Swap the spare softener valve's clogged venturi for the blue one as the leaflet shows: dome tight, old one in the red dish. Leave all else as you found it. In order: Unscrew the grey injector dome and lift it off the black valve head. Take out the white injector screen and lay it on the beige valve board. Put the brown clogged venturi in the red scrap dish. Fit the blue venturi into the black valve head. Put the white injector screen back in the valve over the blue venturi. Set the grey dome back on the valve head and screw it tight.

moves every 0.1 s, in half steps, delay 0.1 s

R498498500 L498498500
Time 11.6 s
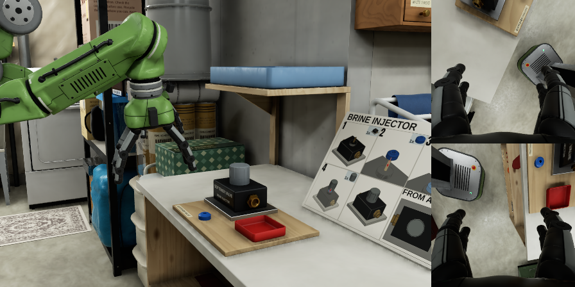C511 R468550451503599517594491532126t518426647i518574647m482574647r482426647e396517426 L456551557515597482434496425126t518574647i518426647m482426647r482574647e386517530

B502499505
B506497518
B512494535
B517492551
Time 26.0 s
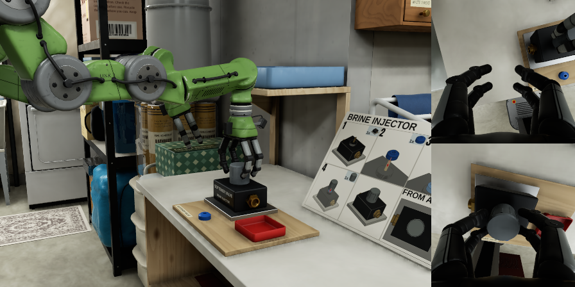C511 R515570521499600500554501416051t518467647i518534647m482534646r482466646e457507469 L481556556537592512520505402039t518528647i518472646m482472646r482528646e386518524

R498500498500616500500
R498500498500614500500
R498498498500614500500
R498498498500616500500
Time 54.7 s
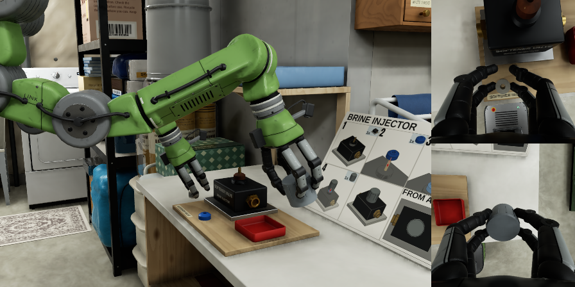C511 R538556438537593503542486411035t519475646i518525646m482525646r482475646e441522431 L486584520543589514533500406018t518517647i518483647m482481647r482519647e383532518

Ri504475490m504476491r504525490 L496528500500498500500m500508498r500492498
Rt498517494i504475490m504476491r504525490 L498512500
Ri504475490m504476491r504525490 Lr500492497
Ri504475490m504476491r504525490 Lm500509497r500492497
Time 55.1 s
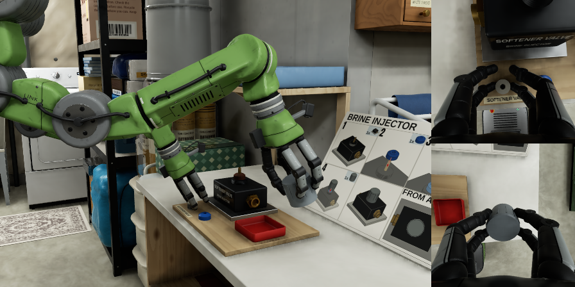C511 R538556438537593503542486411035t519474646i518525646m482525646r482475646e441522431 L486591520542589515535500406018t518517647i518483647m482481647r482519647e382534518

Ri504475490m504476491r504525490 Lr500491497
Ri504475490m504475491r504525490 Lt500503500i500497500m500507497r500494497
Ri504475490m504475491r504525490 Lt500509500i500491500m500500498r500500498
Ri504475491m504475491r504525491 Lt500511500i500488500m500495498r500505498
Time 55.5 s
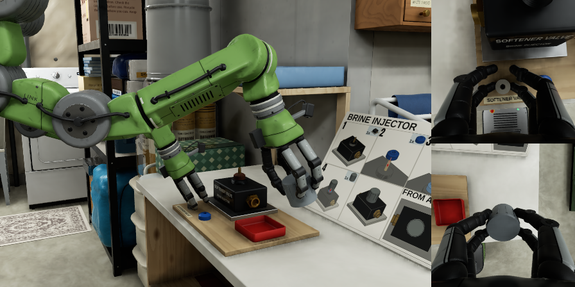C511 R538556438537593503542486411035t518474646i518525646m482525646r482475646e441522431 L486591520542589515535500406021t518519647i518482647m482481647r482519647e382534518

Ri504475491m504476491r504525491 Lm500494499r500507499
Ri504475490m504476491r504525490 Lm500493499r500507499
Ri504475490m504475491r504525490 Lm500494501r500506501
Ri504475490m504475491r504525490
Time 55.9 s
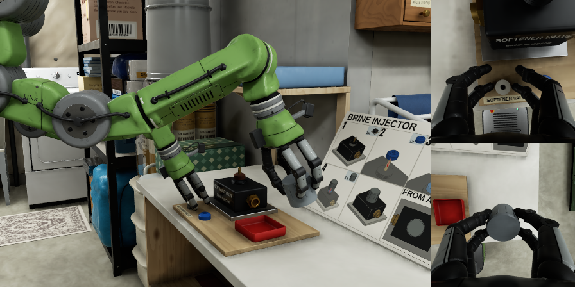C511 R538556438537593503542486411035t518474646i518525646m482525646r482475646e441522431 L486591520542589515535500406041t518529647i518471647m482475645r482526645e382534518

Ri504475490m504475491r504525490
Ri504475491m504476491r504525491 L498492502r500501501
Ri504475491m504476491r504525491 L498476502m500498501
Ri504475490m504476491r504525490 L500456500m500499501
